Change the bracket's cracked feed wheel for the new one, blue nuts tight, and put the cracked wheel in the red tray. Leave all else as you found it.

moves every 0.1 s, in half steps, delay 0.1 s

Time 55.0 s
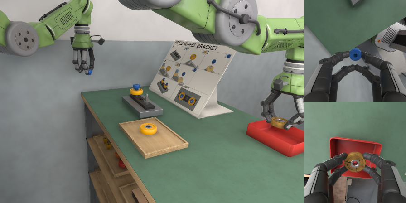C519 R602561396500600500441500580036t519474646i518525646m482526646r482473646e534493358 L430546473500600500491500400022t517519646i518481647m482494642r482506642e402511406

Li502524490
Rt499510497i501485495m501484495r501517495 Li502524490
Li502524490
Li502524490
Li502524490
Ri501485495m501483495r501517495 Li502524490
Li502524490
Rt499511497i501484496m501483495r501518495 Li502524490
R497498500i501484496m501483495r501518495 Li502524490
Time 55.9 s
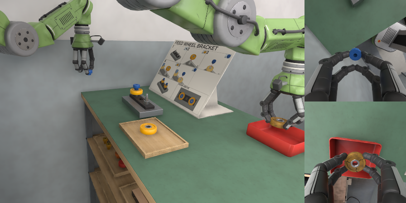C519 R601561396500600500441500580036t519474646i518525646m482526646r482473646e533494358 L430546473500600500491500400022t518519646i518481647m482494642r482506642e402511406

R508512501i501484496m501482495r501518495 Li502524490
R518530503500502500500i501484495m501483495r501517495 Li502524490
R514546502t500510497i501485495m501483495r501517495 Li502524490
R503550500i501485495m501484495r501516495 Li502524490
R497542500i501486495m501484495r501516495 Li502524490
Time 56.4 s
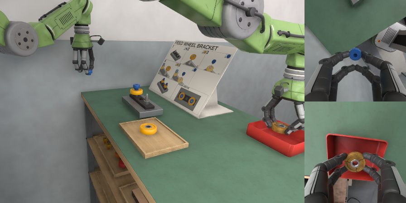C519 R604568397499600500441500581036t519474646i518525646m482526646r482473646e538490360 L430546473500600500491500400022t518519646i518481647m482494642r482506642e402511406

R497526500i501486495m501484495r501516495 Li502524490
R496510498t499510497i501485496m501484495r501517495 Li502524490
Rt499511497i501484496m501483495r501518495 Li502524490
Ri501483495m501482494r501519494 Li502524490
Ri501483495m501482495r501518495 Li502524490
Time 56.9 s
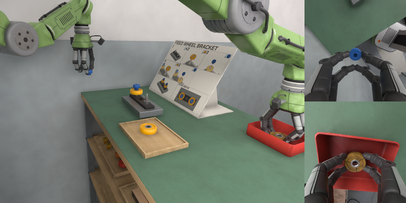C519 R604575397500600500441500581036t519474646i518525646m482526646r482473646e540488361 L430546473500600500491500400022t518519646i518481647m482494642r482506642e402511406

Ri501484495m501482495r501518495 Li502524490
Ri501484495m501483495r501518495 Li502524490
R495496497t499510497i501485495m501483495r501517495 Li502524490
Ri501485495m501483495r501517495 Li502524490
Ri501485496m501484495r501517495 Li502524490
Ri501485496m501483495r501517495 Li502524490
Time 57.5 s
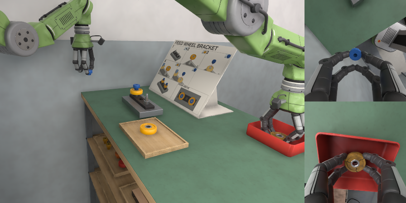C519 R605575397500600500441500581036t518474646i518525646m482526646r482473646e539489361 L430546473500600500491500400022t518519646i518481647m482494642r482506642e402511406

Ri501484496m501483495r501518495 Li502523490
Ri501484495m501483495r501518495 Li502523490
R493496498500502500500t500505499i501492498m501491498r501509498 Li502524490
Rt500501500i500499500m500499500r500501500 Li502524490
R496496498500502500500t500499500i500501500m500501500r500499500 Li502524490
Rt500498500i500501500m500501500r500499500 Li502524490
Rt500498500i500502500m500502500r500498500 Li502524490
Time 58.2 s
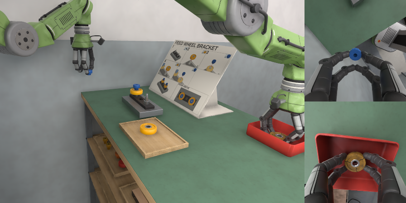C519 R604575397500600500442500582039t519472646i518527646m482528646r482471646e539489361 L430546473500600500491500400022t518519646i518481647m482494642r482506642e402511406

Rt500497500i500502500m500502500r500498500 Li502524490
R495488497t500494500i500508500m500507500r500493500 Li502524490
R495474497t500494500m500506500r500494500 Li503523491
R493454498r500496500 Li503523491
R489432499i500502500 Li503524490
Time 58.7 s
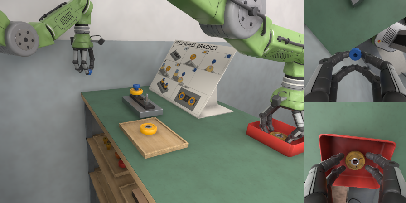C519 R604571397500600500443500582053t519466646i518534646m482534646r482465646e538490361 L430546473500600500491500400022t518519646i518481647m482494642r482506642e402511406

R464436500500502500500 Li503524490
R427460502500504500500 Li503523490
R399484502498504501500 Li503523490r500492496
R390494504498504501500 Li503523490
R390500504498504501500 Li503523490
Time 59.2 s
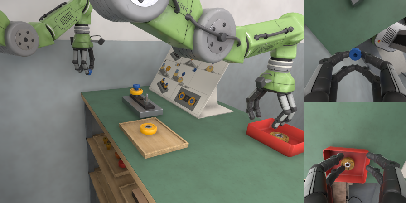C519 R589560397501600501445500583055t519465646i518535646m482535646r482465646e525501356 L430546473500600500491500400022t518519646i518481647m482494642r482506642e402511406

R390502504498504501500 Li503524490r500491496
R390502504500506503500 Li503524490
R391502505500506503500 Li503524490
R391502505 Li503524490
R390502504500504503500 Li503523490
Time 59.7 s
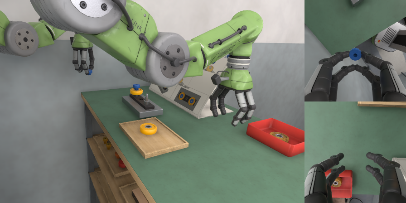C519 R560561399501600501448500586055t519465646i518535646m482535646r482465646e503513349 L430546473500600500491500400022t518519646i518481647m482494642r482506642e402511406

R390502504500506503500 Li503523490
R390502504 Li503523490
R394504503498504501500 Li503523491
R398504505498504501500 Li503523490
R413502503500504503500 Li503523490
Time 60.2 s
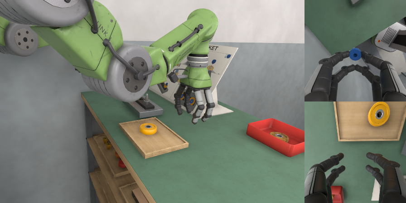C519 R532561400502600501452500588055t519465646i518535646m482535646r482465646e487518341 L430546473500600500491500400022t518519646i518481647m482494642r482506642e402511407

R434502501 Li503523490
R460502499500502503500 Li503523491
R483502498 Li503523491
Li503523490
Re500480503 Li503523490
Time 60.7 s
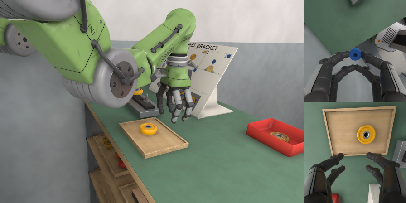C519 R520561400501600500454500589055t519465646i518535646m482535646r482465646e481519336 L430546473500600500491500400022t518519646i518481647m482494642r482506642e402511407

Re500484500 Li503523491r500492496
R499498498 Li503523491
Li503523490
Li503523490
Li503523491
Li503523491
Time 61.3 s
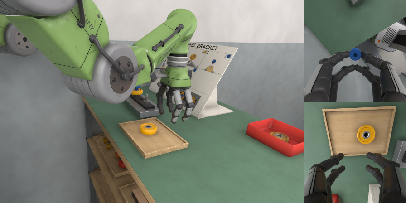C519 R520561400500600500454500589055t519465646i518535646m482535646r482465646e481517336 L430546473500600500491500400022t518519646i518481647m482494642r482506642e402511406

R502500499 Li503523490
Li503523490
Li503523491
Li503523491
Li503523490
R498500501 Li503523490
R497500505 Li503523491 B499499498
R494498515500498500500 Li503523491 B497499494
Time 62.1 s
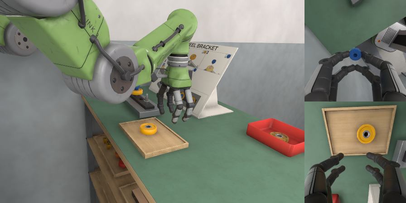C519 R520562401500600500454500589055t519465646i518535646m482535646r482465646e481517336 L430546473500600500491500400022t518519646i518481647m482494642r482506642e402511406

R490498523500494500500 Li503523490 B495498489
R487498531500494500500 Li503523490 B493498486
R483498537500494500500 Li503523491 B491497483
R483498542500492500500 Li503523491 B490496481
R481498546502492499500 Li503523490 B489496479
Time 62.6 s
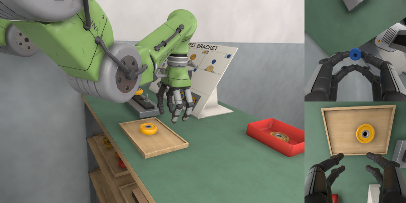C519 R520562401500600500454501589055t519465646i518535646m482535646r482465646e483517336 L435546469500600500487500401022t518519646i518481647m482494642r482506642e404511404

R482500548503492500500 Li503523490 B489496479
R481498546501492502500 Li503523491 B490497480
R481498543501492502500 Li503523491 B491497481
R483498537502494499500 Li503523490 B492497484
R488500527502496499500 Li503523490 B493497487
